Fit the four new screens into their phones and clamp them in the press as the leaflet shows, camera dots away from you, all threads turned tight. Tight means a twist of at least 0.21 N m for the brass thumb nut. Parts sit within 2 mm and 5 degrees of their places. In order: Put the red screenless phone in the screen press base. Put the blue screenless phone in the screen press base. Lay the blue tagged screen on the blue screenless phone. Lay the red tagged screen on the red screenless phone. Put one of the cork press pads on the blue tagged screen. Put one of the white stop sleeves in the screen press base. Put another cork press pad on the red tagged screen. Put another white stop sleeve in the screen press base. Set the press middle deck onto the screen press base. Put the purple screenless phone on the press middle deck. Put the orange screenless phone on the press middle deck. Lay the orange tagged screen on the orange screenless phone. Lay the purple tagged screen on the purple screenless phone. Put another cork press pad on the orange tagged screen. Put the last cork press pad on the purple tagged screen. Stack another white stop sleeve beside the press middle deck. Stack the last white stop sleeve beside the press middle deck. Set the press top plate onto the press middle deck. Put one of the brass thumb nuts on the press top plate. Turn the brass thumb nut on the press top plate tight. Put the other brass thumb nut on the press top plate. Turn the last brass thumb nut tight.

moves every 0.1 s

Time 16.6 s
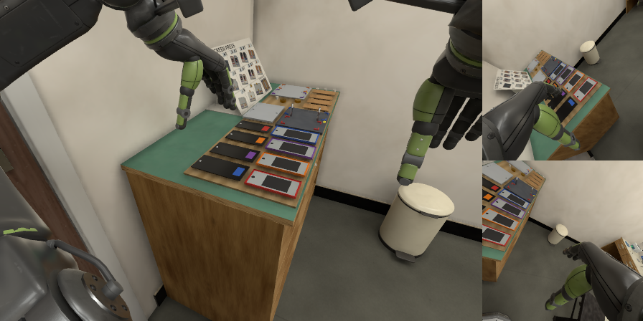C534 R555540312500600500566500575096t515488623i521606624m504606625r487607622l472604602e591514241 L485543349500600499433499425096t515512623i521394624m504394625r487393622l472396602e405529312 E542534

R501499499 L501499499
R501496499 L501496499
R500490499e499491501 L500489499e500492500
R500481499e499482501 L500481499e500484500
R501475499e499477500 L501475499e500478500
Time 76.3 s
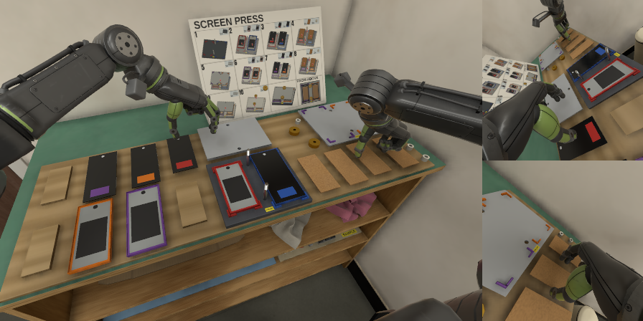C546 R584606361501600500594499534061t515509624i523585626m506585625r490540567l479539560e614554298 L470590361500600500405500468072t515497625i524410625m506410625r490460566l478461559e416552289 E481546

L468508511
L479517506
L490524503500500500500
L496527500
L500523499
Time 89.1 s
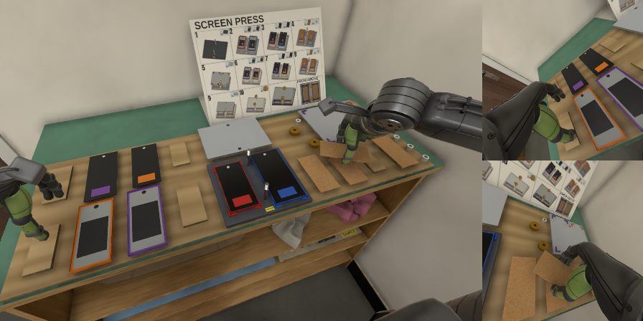C546 R562600355501600501515499599049t515514624i524578625m506578625r490543556l478542551e622554286 L416591304500600499532500405070t515496624i524411625m507411625r490459566l478461560e369546227 E481546

R478499493499470500500
R479499493500469500500
R479499494500469501500
R479499494500469501500
R478500494500469500500
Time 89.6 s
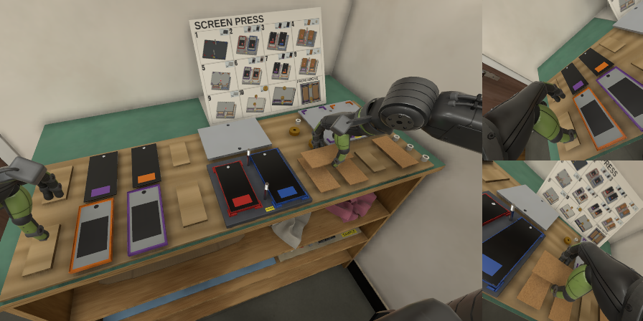C546 R551600352500600500459500591049t515514624i524578625m506578625r490543556l478542551e623554284 L416591304499600499532500405070t515496624i524411625m507411625r490459566l478461560e368546227 E481546

R478500494500469500500
R478499494500469501500
R479499494500469501500
R479499494500469500500e491496516 Le500500499
R479499494500469500500
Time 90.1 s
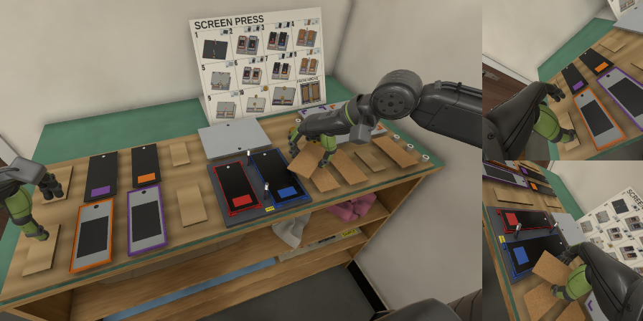C546 R539601348500600500415500553049t515514624i524578625m506578625r490543556l478542551e619554291 L416591304499600500532500405070t515496624i524411625m507411625r490459566l478461560e368546227 E481546

R478499494500469500500
R478501493500469500500
R479499494500469501500
R479499494500469501500
R480499494500469500500
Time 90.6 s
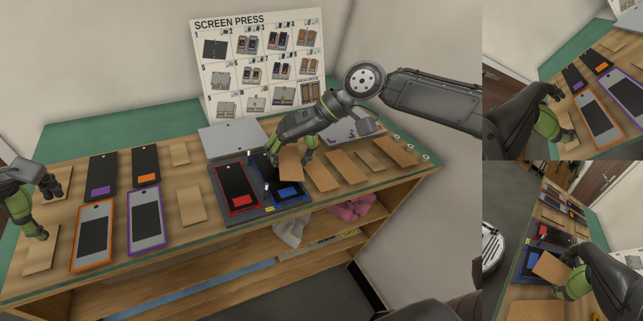C546 R527600345499600500400499498049t515514624i524578625m506578625r490543556l478542551e611553303 L416591304499600499532500405070t515496624i524411625m507411625r490459566l478461560e369546227 E481546

R482501494500472500500e476499523
R487503496500481500500
R492506497501490500500
R497506498500496500500
hold
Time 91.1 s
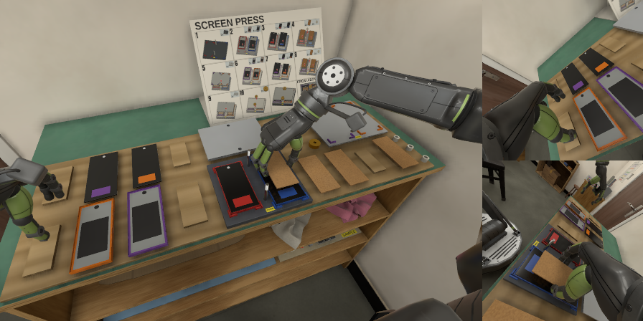C546 R521603344499600500406499467049t515514624i524578625m506578625r490543556l478542551e603554311 L416591304500600499532500405070t515496624i524411625m507411625r490459566l478461560e369546227 E481546

R500500499
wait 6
R501499499
Rt502517498
hold
hold
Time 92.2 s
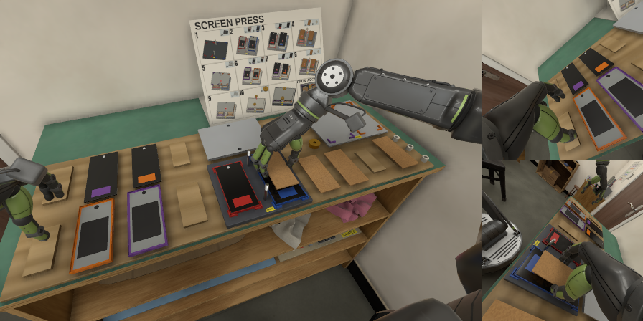C546 R521603344499600499406499467049t516514624i524578625m506578625r490543556l478542551e603554311 L416591304500600499532500405070t515496624i524411625m507411625r490459566l478461560e369546227 E481546

R501502499501499500500
R501506499501498500500
R501506499
R500505499t501513498i499495499m500494498
Rt500504500i500498500m500498500
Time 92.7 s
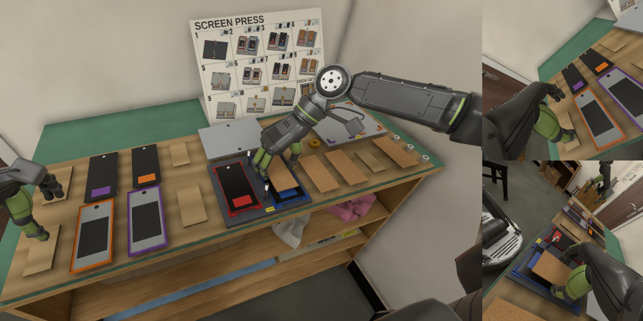C546 R522606344499600500406499465049t516514624i524579625m507578625r490543556l478542551e603555311 L416591304500600499532500405070t515496624i524411625m507411625r490459566l478461560e369546227 E481546

R500500499t500499500i500501500m500501500
Rt500497500i500503500m500503500
Rt500495500i500505500m500505500
Rt500495500i500505500m500505500r500498504l501499504
Rt499497500i500503500r500499504l500499503
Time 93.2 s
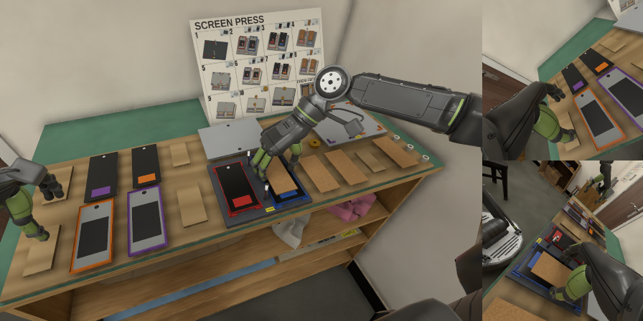C546 R521606344499600500406499465060t516509625i524584625m507584625r490542557l478541552e603555311 L416591304500600499532500405070t515496624i524411625m507411625r490459566l478461560e369546227 E481546

Rt499500500r500498507l501498506
Rl500500503
Rr500500503l500500503
Rr500500502l500500502
Rr500500502
hold
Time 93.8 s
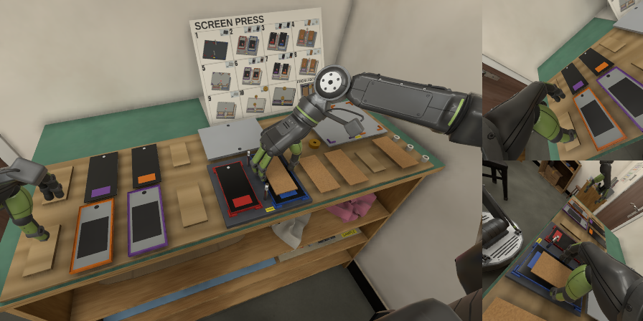C546 R521606344499600500406499465061t515509625i524585625m507585625r490541565l478540558e603555311 L416591304500600499532500405070t515496624i524411625m507411625r490459566l478461560e369546227 E481546

Rr500500501l501500501
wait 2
R501494499
R502489497
R507490492501500499500l500499500
R512495486501500497500
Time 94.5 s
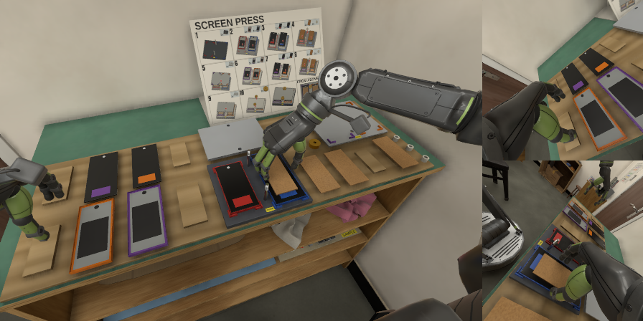C546 R524603341500600501406501465061t515509625i524585625m507585625r490540566l479539559e605555310 L416591304500600499532500405070t515496624i524411625m507411625r490459566l478461560e369546227 E481546

R515498483501500497500
R516499482502500497500
R517499481502501496500
R517499481501501496500
R516499483500501497500
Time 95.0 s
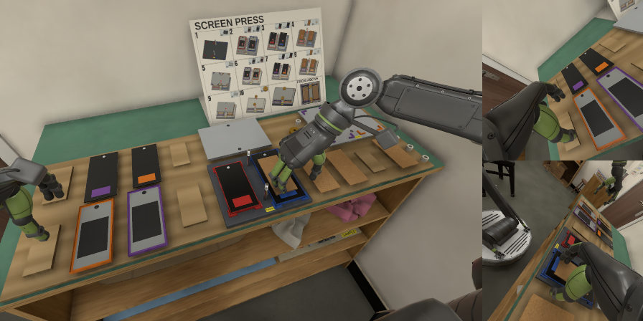C546 R533603332507600503406508467061t515509625i524585625m507585625r490540566l479539559e612554302 L416591304500600499532500405070t515496624i524411625m507411625r490459566l478461560e369546227 E481546

R515500485501500497500
R510502489
R504504494500500499500
R501504499
R499502502
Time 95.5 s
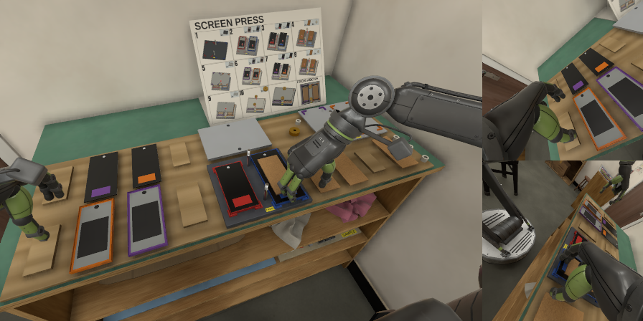C546 R536605329509599504406510467061t515509625i524585625m507585625r490540566l479539559e615554297 L416591304500600499532500405070t515496624i524411625m507411625r490459566l478461560e369546227 E481546

R499500503
R499499503
hold
hold
R500497498
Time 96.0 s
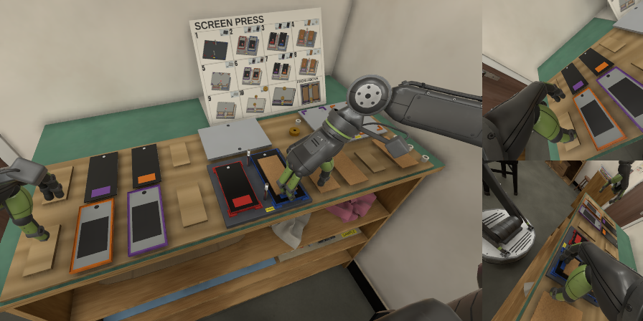C546 R536605330509599504406510467061t515509625i524585625m507585625r490540566l479539559e615554298 L416591304500600499532500405070t515496624i524411625m507411625r490459566l478461560e369546227 E481546

R499494498
R496494504
R492496511
R489498515e488496515 Le500501500
R487499516
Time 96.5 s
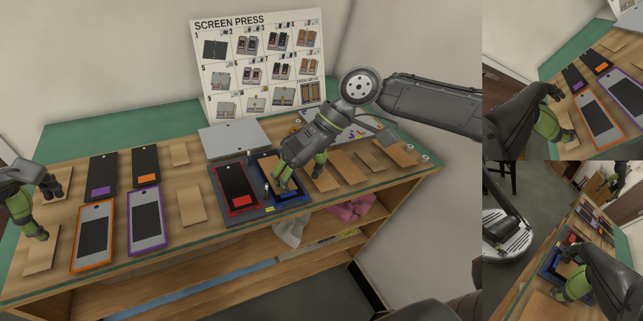C546 R532603334509599504406510467061t515509625i524585625m507585625r490540566l479539559e612553302 L416591304499600499532500405070t515496624i524411625m507411625r490459566l478461560e369546227 E481546

R487498518
R487499518
R487499517
R488499516
R490499514
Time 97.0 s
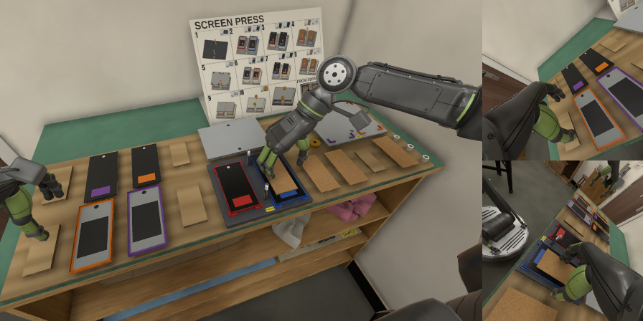C546 R525603344509599504406510467061t515509625i524585625m507585625r490540566l479539559e604553310 L416591304500600499532500405070t515496624i524411625m507411625r490459566l478461560e369546227 E481546

R492499511
R495499506
R497498503
hold
hold
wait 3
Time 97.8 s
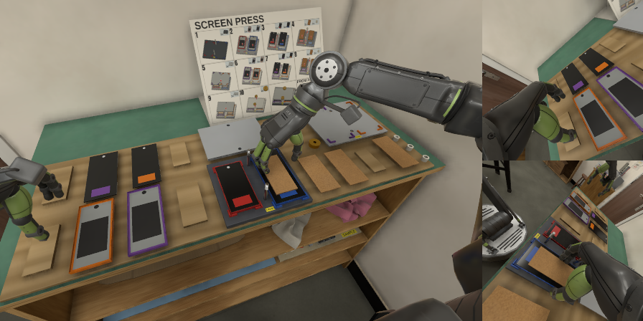C546 R523603347509599504406510467061t515509625i524585625m507585625r490540566l479539559e601553313 L416591304500600499532500405070t515496624i524411625m507411625r490459566l478461560e369546227 E481546

R510499502500508500500t500511500i500488500m500488500
R520499506500516501500
R529499510501523502500t500511500i500488500m500488500
R534499512501528502500t500510500i500493500
R537498513501530503500t500508500m500495500
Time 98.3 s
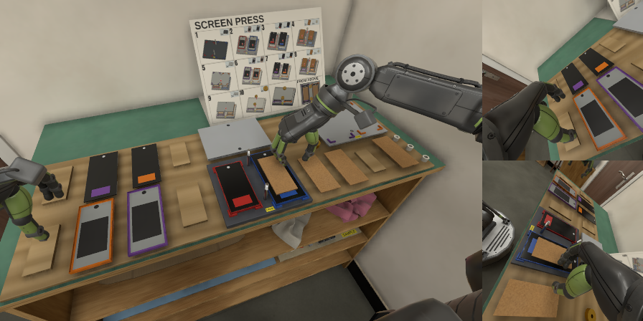C546 R533603350508600502401509493036t515521625i524571625m507572625r490540566l479539559e610554304 L416591304500600499532500405070t515496624i524411625m507411625r490459566l478461560e369546227 E481546

R538498513501530503500t500504500i500495500m500495500
R538498513501530502500t500502499i500499500m500498499
R537498513501531502500t500507498i499496499m500496499r500500499l500501499
R536498513501531502500t500503500i500499500m500498500r500499500l500501500
R537499513501530502500t501507498i500497499m500496499r500500499l500500499
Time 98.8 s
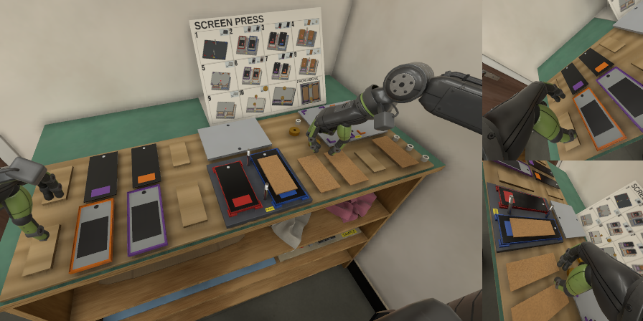C546 R554602359503600499415503553020t515530624i523565625m507565625r490540565l479539559e620554289 L416591304500600499532500405070t515496624i524411625m507411625r490459566l478461560e368546227 E481546

R537499513501530502500t501511497i500495499m499495498r500500497l500500497
R536498513501530502500t500496501i500501501m500502501r500500501l500500501
R537498513501531501500
R537498513501531500500i500503501r500500502l500500502
R536498513501530500500m500501500
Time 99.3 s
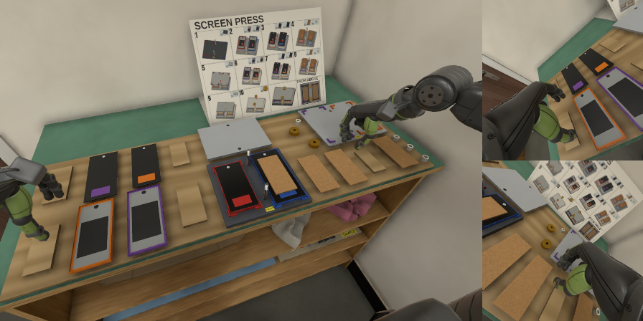C546 R575602366500600500458500591023t515528624i524566626m506566626r490540566l478539559e624554280 L416591304499600499532500405070t515496624i524411625m507411625r490459566l478461560e368546227 E481546

R536498514500530500500l501500500
R536498514500531500500
R536499513500531499500
R535499513500530499500
R535499514500530499500
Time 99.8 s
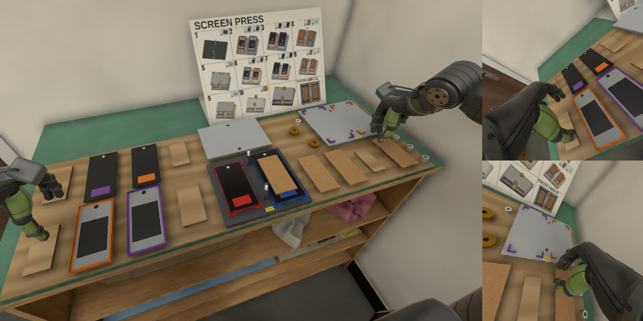C546 R595602374499600500514500599024t515527625i524566626m506566625r490540566l479539559e624554280 L416591304499600499532500405070t515496624i524411625m507411625r490459566l478461560e368546227 E481546

R536498514500531499500
R535498513500530500500
R530500511501528500500
R524502509501524499500
R515506505500514499500
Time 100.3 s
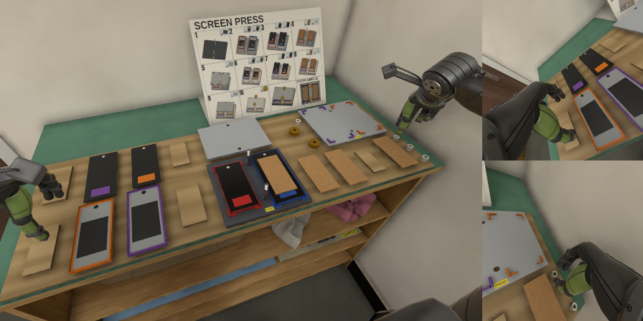C546 R612602381499600500562500578024t515527625i524566626m506566625r490540566l479539559e621555287 L416591304499600499532500405070t515496624i524411625m507411625r490459566l478461560e368546227 E481546

R507509502
R502507500
R500503500
hold
hold
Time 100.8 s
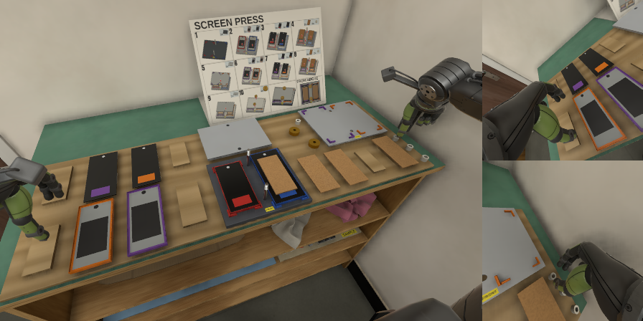C546 R614606382500600500565500576024t515527625i524566626m506566625r490540566l479539559e620555289 L416591304499600499532500405070t515496624i524411625m507411625r490459566l478461560e368546227 E481546

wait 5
R498498499
hold
hold
hold
R497505499t500501500i500499500m500499500
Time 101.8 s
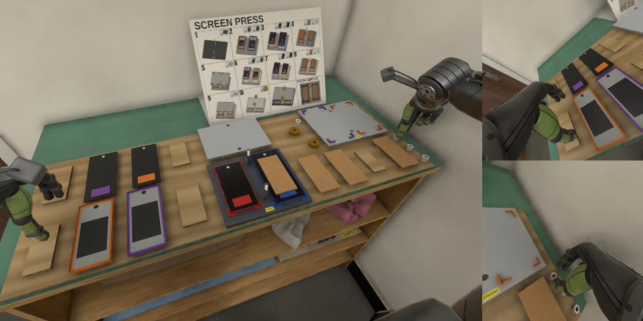C546 R614606381500600500565500576024t515527625i524566626m506566625r490540566l479539559e620555289 L416591304499600499532500405070t515496624i524411625m507411625r490459566l478461560e368546227 E481546

R494510500
R495512500
R497509499t500506500i500494500m500495500
R499505498
R499501498t500505500i500494500m500495500
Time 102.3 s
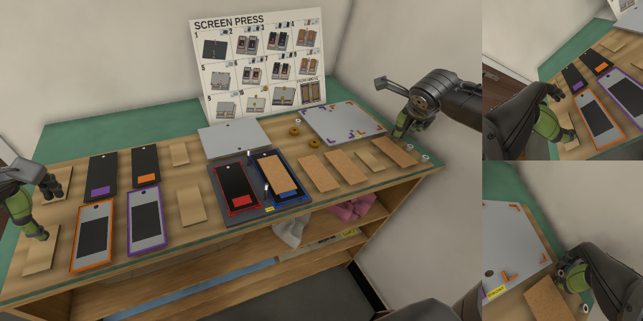C546 R612611381500600500565500576013t515533625i524560626m506561625r490540566l479539559e620556289 L416591304499600499532500405070t515496624i524411625m507411625r490459566l478461560e368546227 E481546

Rt500505500i500496500m500495500
Rt500505498i500496499m500498499
Rt501511496i499494498m500496498r500500497l500500498
Rt501515495i499493497m499494497
Rt501514495r500500497l501500497
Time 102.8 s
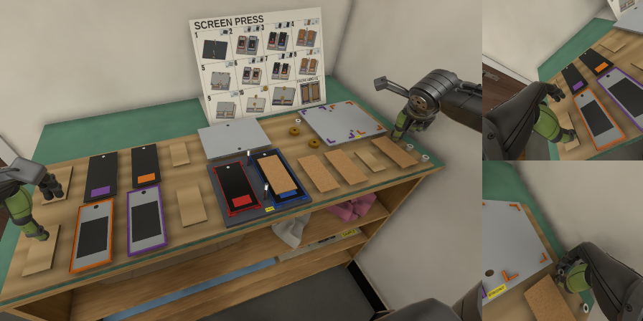C546 R612611381500600500565500576006t515536624i524557625m506559625r490540563l479539557e620556289 L416591304499600499532500405070t515496624i524411625m507411625r490459566l478461560e368546227 E481546

Rt502514495i498492497m500493497r500500497
R499497499r500500497l501500498
R499488499r500500497l500500498
R499477499r500500497l500500498
R499467499
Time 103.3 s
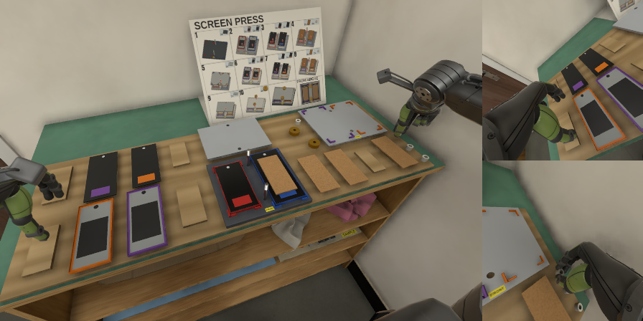C546 R612607381500600500565500576006t515537624i524557625m507559625r490540560l479540554e620555289 L416591304499600499532500405070t515496624i524411625m507411625r490459566l478461560e368546227 E481546

R498461499r500501498l500501498
R492462498500499500500
R483467495500497500500
R468479491500492500500t501513496r499501499l500501499
R454491487500487500500
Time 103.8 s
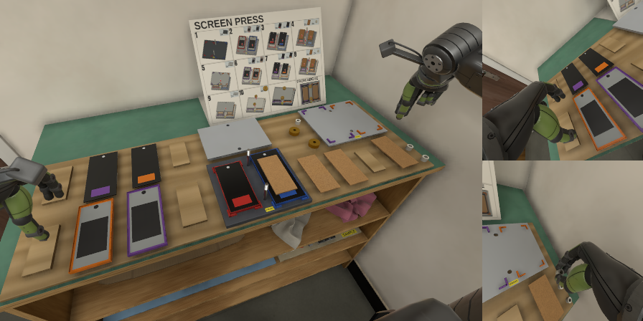C546 R602590378500600501558500581006t515536624i524557625m507559625r490541557l479541552e620554289 L416591304499600499532500405070t515496624i524411625m507411625r490459566l478461560e368546227 E481546

R448498485499485499500
R446499485499484500500r500501499l500501499
R445499485500485501500
R446500485500485501500
R446500485500485500500e493497512 Le500501500
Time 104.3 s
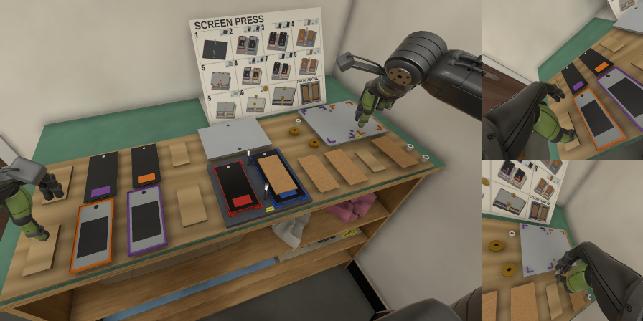C546 R573590371500600500533500594007t515536624i524557625m507559625r490542556l478542551e619554292 L416591304499600499532500405070t515496624i524411625m507411625r490459566l478461560e368546227 E481546

R446499485500485500500
R446498485500485500500
R447500485499485500500
R446499485499485501500
R446499484500485501500
